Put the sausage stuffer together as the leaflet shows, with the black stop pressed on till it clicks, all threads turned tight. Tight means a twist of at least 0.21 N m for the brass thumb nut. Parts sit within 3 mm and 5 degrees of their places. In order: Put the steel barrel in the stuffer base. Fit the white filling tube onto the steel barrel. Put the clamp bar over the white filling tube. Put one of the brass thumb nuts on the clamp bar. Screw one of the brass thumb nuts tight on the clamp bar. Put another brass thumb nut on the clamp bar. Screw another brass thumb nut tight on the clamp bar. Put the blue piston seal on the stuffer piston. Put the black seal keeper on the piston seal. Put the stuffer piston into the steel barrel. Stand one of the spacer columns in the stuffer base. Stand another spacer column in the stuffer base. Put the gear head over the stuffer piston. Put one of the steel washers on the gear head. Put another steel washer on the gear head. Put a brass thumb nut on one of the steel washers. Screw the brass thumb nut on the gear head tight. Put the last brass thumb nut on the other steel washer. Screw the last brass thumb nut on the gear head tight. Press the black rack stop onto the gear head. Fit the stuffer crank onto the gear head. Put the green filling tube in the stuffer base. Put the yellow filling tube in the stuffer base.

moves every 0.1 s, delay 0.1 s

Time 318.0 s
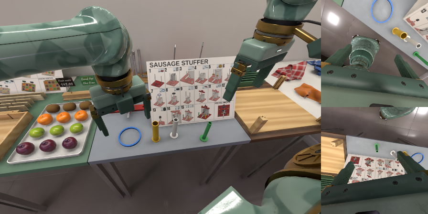C544 R554552318500600499413500451110e601479267 L476573306499600499587501549110e416517265

hold
R500497499e505502502 L500497499e501493498
R500491499e507498502 L501491499e504480495
R501484499e505488501 L501483499e507470492
R501478498e502480499 L501476498e508465490
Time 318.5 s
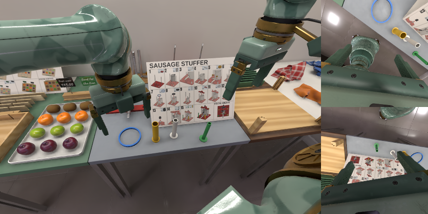C544 R554551319500600499413500451110e602480268 L476572307499600499587501549110e417513264

R500474498501500500500e501477497 L500473498501500500500e507465490
R500475499e501477498 L500475499e507469492
R500477500e501478500 L500478500e506474494
R500480500e501479501 L500480500e505477495
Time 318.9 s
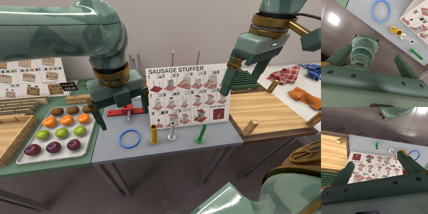C544 R552550322500600500413500451110e600480271 L474570310499600500587501549110e418509264

R500480500e501479501 L500480500e505478495
R500479500e501479501 L500479500e505477495
R500480499e501479502 L500480499e505478496
R500479500e501478502 L500479500e505477496
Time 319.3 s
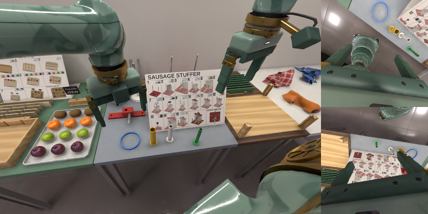C544 R550551324500600500413500451110e599480274 L473571312499600500587501549110e419508264

R500478500e500477502 L500478500e505477496
R500482500499500500500e501479504 L500482500e504479497
R499489500e501484505 L499489500499500500500e503485498
Re501493504 Le502493499
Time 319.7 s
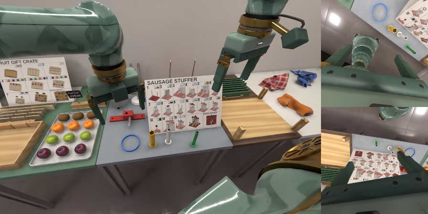C543 R549552327500600499413500451110e598480278 L471573315499600500587501549110e419508266

hold
hold
hold
hold
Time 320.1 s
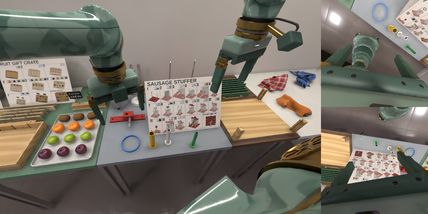C544 R549553327500600499413500451110e598480278 L471573315499600499587501549110e419508266

L496499495
L489500490
L479500482
L470499475
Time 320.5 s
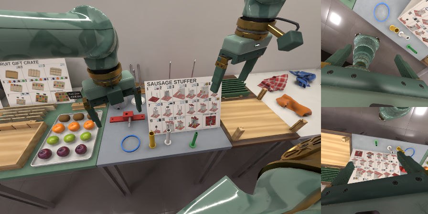C544 R549553327500600499413499451110e598480278 L466573311499600499587501549110e414507262

L465499469
L463499467500500500500
L462500467
L461500467500500500500
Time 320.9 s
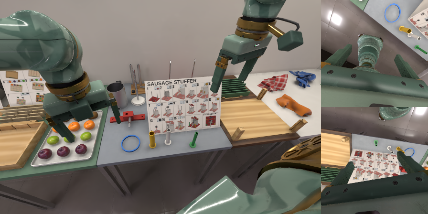C544 R549553327500600499413499451110e598480278 L451573298500600500587500549110e398506251

L461500466
L461499466
L462500466
L462500467
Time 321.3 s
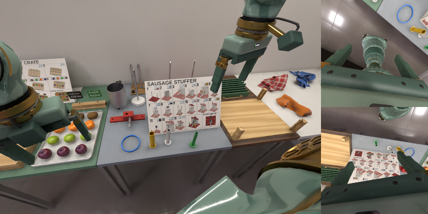C544 R549553327500600499413499451110e598480278 L435573284500600500587500549110e384507234

L461500467
L461500466
L461499466
L461499466
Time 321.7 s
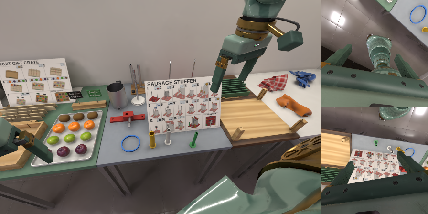C544 R549553327500600499413499451110e598480278 L417573269501600500587499549110e374512213

L461500466
L461500466
L461500466
L461500466
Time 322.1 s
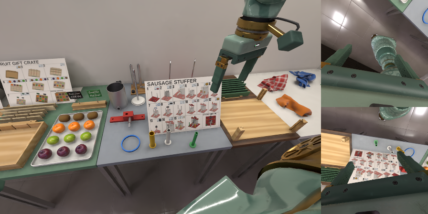C544 R549553327500600499413499451110e598480278 L403573257501600501587499549110e370520191

L461500466
L461500466
L461500466
L461500467
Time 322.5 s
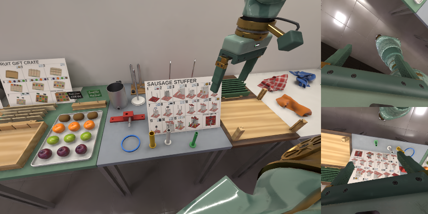C544 R549553327500600499413499451110e598480278 L387573243501600501587499549110e372532172

L463500468
L467500470
L475500478
L483500486
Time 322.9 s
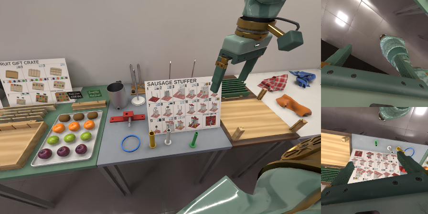C544 R549553327500600499413499451110e598480279 L374574231501600501587499549110e377541162

L491499493
hold
hold
hold
hold
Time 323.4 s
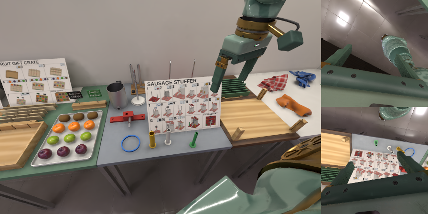C544 R549553327500600499413500451110e598480278 L371573230500600500587500549110e377542161

R499499502501500501500
R498499505503499502500
R497499509505498504500e505504499
R495498513507497506500e507505498
R492496517510496508500e510507498
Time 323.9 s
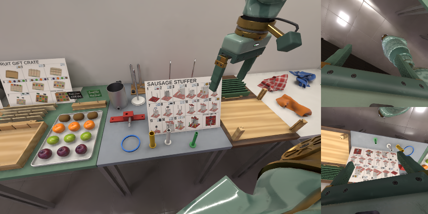C544 R548552330496600504414498449110e600482278 L371573230500600500587500549110e377542161

R490495520512496509500e512510498
R488493523515495511500e514513499
R485489526517493512500e516515499
R483484528520491513500e516516499
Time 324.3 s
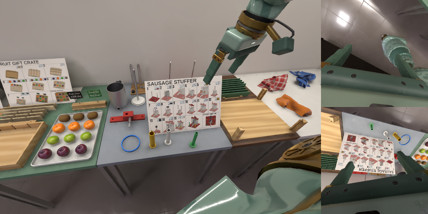C544 R543550339481596522418497443110e605487278 L371573230500600500587500549110e377542161

R480479530522490515500e517519499
R478472530525489516500e518521500
R476465529528488517500e518524501
R475457526531487517500e518526503
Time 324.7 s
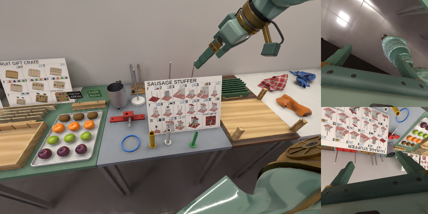C544 R534540352457578546428501431110e612495279 L371573230500600500587500549110e377542161

R474451521533486518500e517528504
R474446515534485519500e515528506
R477447508533485519500e513530508
R481454503533485519500e512534512
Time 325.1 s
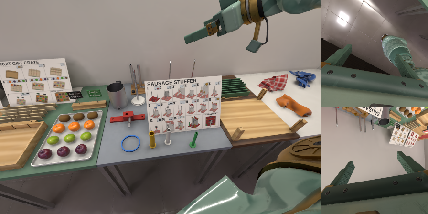C544 R524520360431538561441519422110e618507282 L371573230500600500587500549110e377542161

R485471501533485517500e510539516
R486493499533486512500e507544520
R482512495533488505500e502545525
R473520487535488501500e496543528
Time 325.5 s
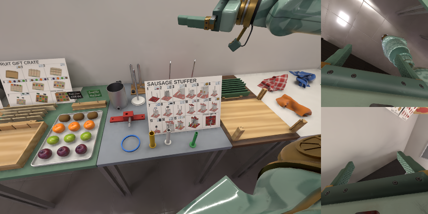C544 R517512360415495553451545425110e621524290 L371573230500600500587500549110e377542161

R465518477539487500500e490541532
R463508470545488500500e485535533
R466495467551490501500e481528531
R471488465555492503500e480521530
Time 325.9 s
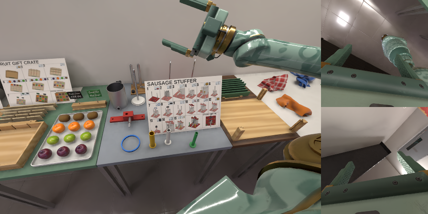C544 R503516351408471526462583458110e615539303 L371573230500600500587500549110e377542161

R473488461558493504500e478512529
R473494457559493504500e476504528
R473504454559492503500e474498527
R474513453558490503500e474493525
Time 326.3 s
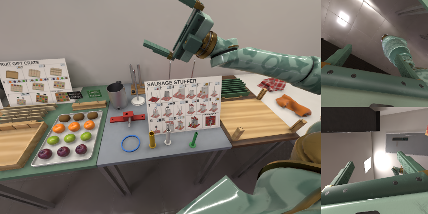C544 R491513334409461485458586530110e605542315 L371573230500600500587500549110e377542161

R477522454557487503500e472488524
R481531457556485503500e471483522
R485538464555484502500e472479519
R490543473554482500500e474475516
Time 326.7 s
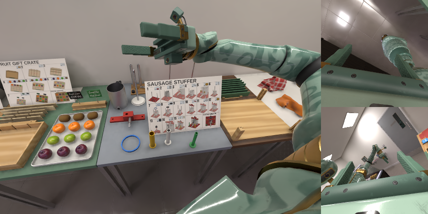C544 R482523316417487445444536575110e594536324 L371574230500600500587500549110e377542161

R496546483551481498500e474474512
R501547493549480497500e475471509
R506546503546480495500e478469505
R511541513543480493500e479467502
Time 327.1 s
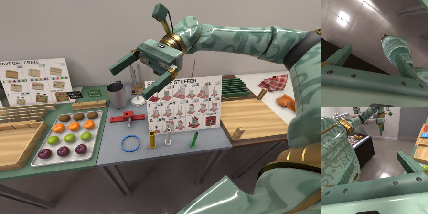C544 R480543310435535432425483564110e584524328 L371574230500600500587500549110e377542161

R515536522540480491500e481467499
R517529528536481489500e482468497
R520522532533483488500e483472496
R521514535531485487500e487474494
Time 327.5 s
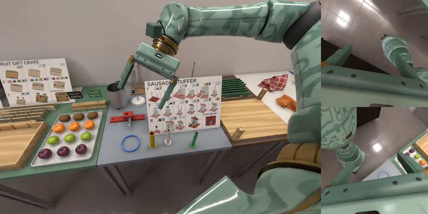C544 R486557319460577450408469525110e577512327 L371573230500600500587500549110e377542161

R522508535527487487500e488474492
R521502534524489488500e490475491
R520498532521490488500
R518495528517492489500
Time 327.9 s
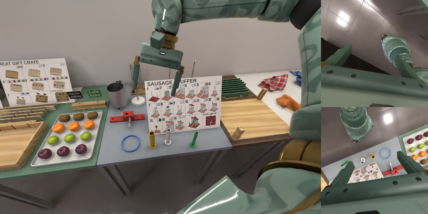C544 R495560334482596477402481498110e573502323 L371573230500600500587500549110e377542161

R516494524514494490500
R514493519512496492500
R510493515509497494500
R507495510506498496500
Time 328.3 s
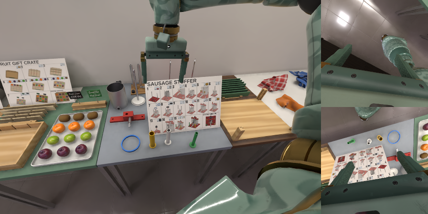C544 R502558343497600496401496487110e571497321 L371573230500600500587500549110e377542161

R504497505503499497500
hold
hold
hold
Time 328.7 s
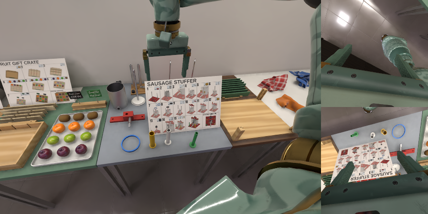C544 R503557345500600500401500486110e570496320 L371573230500600500587500549110e377542161

hold
R500500500
B502498502
B506494504
B511490507
B515486510
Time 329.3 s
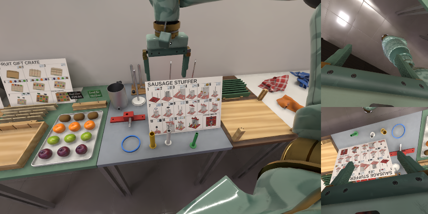C543 R503557346500600500401500486110e570496322 L371574230501600500587499549110e378542162

B519483514
B522479516
L500500500 B525477518
B528475519
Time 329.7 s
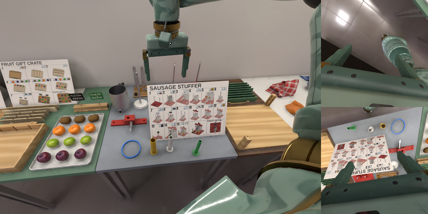C543 R503557346500600500401500486110e570496323 L371574230501600500587500549110e378542162

B530473521
B531471522
B532470522
B532470522
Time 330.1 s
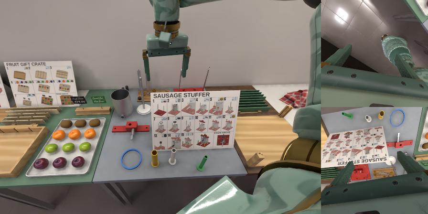C544 R503557346500600500401500486110e570496323 L371574230500600500587500549110e378542162

B532471522
B531472522
B529474520
B526476519
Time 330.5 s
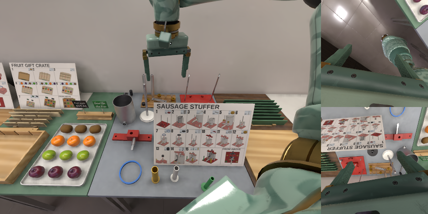C544 R503557346500600500401500486110e570496323 L371574230500600500587500549110e378542162

B523478517
B520481514
B517484511
B513488509
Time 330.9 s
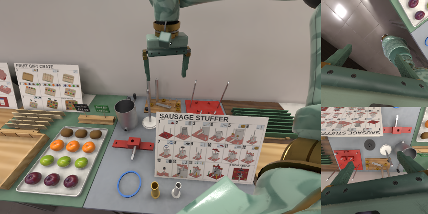C544 R503557346500600500401500486110e570496322 L371573230500600500587500549110e378542161

B508492506
hold
hold
hold
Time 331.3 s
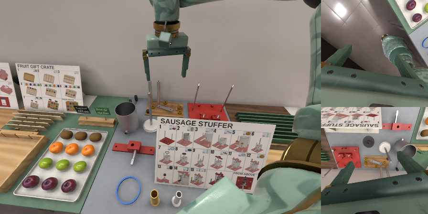C544 R503557346500600500401500486110e570496320 L371573230500600500587500549110e377542161

hold
hold
hold
hold
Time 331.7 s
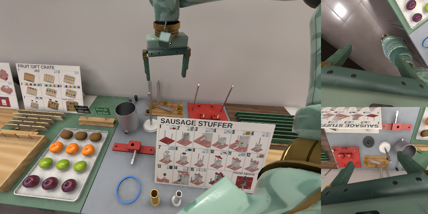C544 R503557346500600500401500486110e570496320 L371574230500600500587500549110e377542161

hold
hold
hold
R497504501500502500460
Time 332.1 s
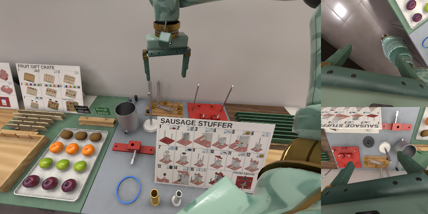C544 R503557346500600500401500486110e570496320 L371574230500600500587500549110e377542161

R492509502500505500460e494508507
R485518504500509500460e488515513
R478526507500514500475
R471535510501518500500
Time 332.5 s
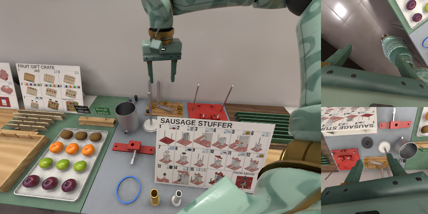C544 R498564348501600499400501499045e564501325 L371574230500600500587500549110e377542161

R465541511501521501500
R462544511501523501500
R463545511501524501500
R463545511501524501500
